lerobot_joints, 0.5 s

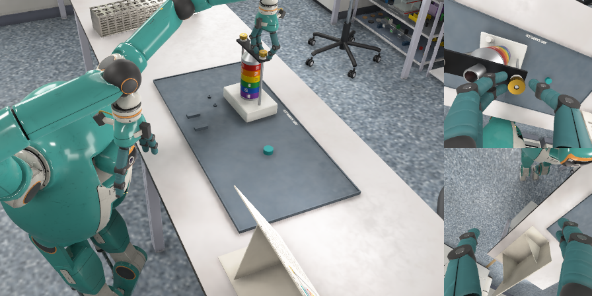R joints -13 146 62 97 -36 99 141, 319 -191 367, 0 0 -100, 1 100 0, 126, tips 0 -75 146, 12 74 147, -12 74 147. L joints 126 96 -101 68 -73 107 -35, 419 558 277, 0 0 -100, 85 -53 0, 35, tips 0 27 145, 12 -25 146, -12 -25 146. Torso joints 473. Base. Camera 750 -881 1108, -24 72 -65, 95 32 1
{"right_j1.pos": -12.7, "right_j2.pos": 145.9, "right_j3.pos": 62.2, "right_j4.pos": 97.1, "right_j5.pos": -35.9, "right_j6.pos": 99.4, "right_j7.pos": 140.9, "right_grip.pos": 100, "right_thumb_x.pos": 0.0, "right_thumb_y.pos": -74.9, "right_thumb_z.pos": 145.6, "right_index_x.pos": 11.5, "right_index_y.pos": 73.6, "right_index_z.pos": 146.7, "right_middle_x.pos": -11.5, "right_middle_y.pos": 73.6, "right_middle_z.pos": 146.7, "left_j1.pos": 126.0, "left_j2.pos": 95.8, "left_j3.pos": -101.1, "left_j4.pos": 68.4, "left_j5.pos": -73.1, "left_j6.pos": 106.8, "left_j7.pos": -34.6, "left_grip.pos": 28, "left_thumb_x.pos": 0.0, "left_thumb_y.pos": 26.7, "left_thumb_z.pos": 145.3, "left_index_x.pos": 11.5, "left_index_y.pos": -25.3, "left_index_z.pos": 146.3, "left_middle_x.pos": -11.5, "left_middle_y.pos": -25.2, "left_middle_z.pos": 146.2, "t1.pos": 473.4, "forward.pos": 0.0, "left.pos": 0.0, "turn_left.pos": 0.0}

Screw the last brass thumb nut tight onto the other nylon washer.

{"right_j1.pos": -12.4, "right_j2.pos": 145.8, "right_j3.pos": 62.3, "right_j4.pos": 97.1, "right_j5.pos": -35.9, "right_j6.pos": 99.6, "right_j7.pos": 141.0, "right_grip.pos": 100, "right_thumb_x.pos": 0.0, "right_thumb_y.pos": -74.9, "right_thumb_z.pos": 145.6, "right_index_x.pos": 11.5, "right_index_y.pos": 73.6, "right_index_z.pos": 146.8, "right_middle_x.pos": -11.5, "right_middle_y.pos": 73.6, "right_middle_z.pos": 146.8, "left_j1.pos": 129.5, "left_j2.pos": 95.8, "left_j3.pos": -105.4, "left_j4.pos": 68.1, "left_j5.pos": -72.5, "left_j6.pos": 106.3, "left_j7.pos": 32.8, "left_grip.pos": 28, "left_thumb_x.pos": 0.0, "left_thumb_y.pos": 27.5, "left_thumb_z.pos": 145.0, "left_index_x.pos": 11.5, "left_index_y.pos": -25.4, "left_index_z.pos": 146.2, "left_middle_x.pos": -11.5, "left_middle_y.pos": -24.7, "left_middle_z.pos": 146.1, "t1.pos": 472.7, "forward.pos": 0.1, "left.pos": -0.1, "turn_left.pos": 0.0}
